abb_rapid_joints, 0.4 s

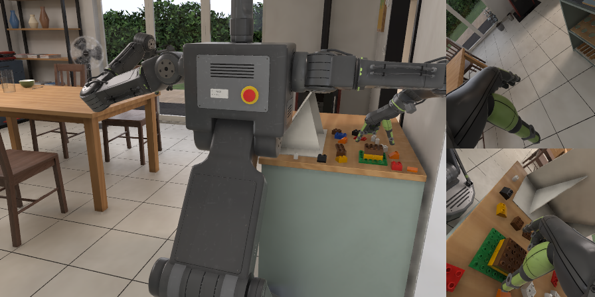R joints 76 89 -90 99 126 -62 -96, 378 -399 885, 21 -1 -98, 3 100 0, 71, tips 15 -12 123, 15 104 124, 6 44 74, -10 40 66, -21 39 59. L joints -3 69 34 118 72 -90 16, 388 444 1028, 0 0 -100, -100 0 0, 96, tips 15 12 123, 21 -106 124, 4 -106 125, -13 -107 122, -28 -104 102. Torso joints 398. Base. Camera -982 -286 1265, 90 31 -31, 32 -95 0
T_ROB_R: MoveAbsJ [75.6,88.9,-89.6,99.4,125.8,-62.0,-96.0], vmax, fine, tool0;
T_ROB_R: g_MoveTo 70.6;
T_ROB_R: Set_thumb [14.9,-11.7,123.2];
T_ROB_R: Set_index [15.2,103.7,124.4];
T_ROB_R: Set_middle [5.9,44.0,74.2];
T_ROB_R: Set_ring [-10.0,40.3,65.8];
T_ROB_R: Set_little [-21.1,38.9,59.3];
T_ROB_L: MoveAbsJ [-3.2,69.3,33.8,118.2,72.4,-90.3,15.7], vmax, fine, tool0;
T_ROB_L: g_MoveTo 96.0;
T_ROB_L: Set_thumb [15.0,12.0,123.1];
T_ROB_L: Set_index [21.1,-105.6,124.2];
T_ROB_L: Set_middle [4.0,-106.2,125.3];
T_ROB_L: Set_ring [-12.6,-106.9,121.5];
T_ROB_L: Set_little [-28.2,-104.4,102.2];
Set_torso [398.2];
Set_base [0.0,0.0,0.0];

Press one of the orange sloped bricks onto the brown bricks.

T_ROB_R: MoveAbsJ [75.3,87.8,-88.7,99.7,121.1,-54.5,-79.0], vmax, fine, tool0;
T_ROB_R: g_MoveTo 46.2;
T_ROB_R: Set_thumb [14.9,3.5,124.1];
T_ROB_R: Set_index [14.7,83.9,125.7];
T_ROB_R: Set_middle [5.9,44.0,74.0];
T_ROB_R: Set_ring [-10.0,40.3,65.4];
T_ROB_R: Set_little [-21.6,39.0,59.2];
Set_base [-0.1,-0.1,0.0];
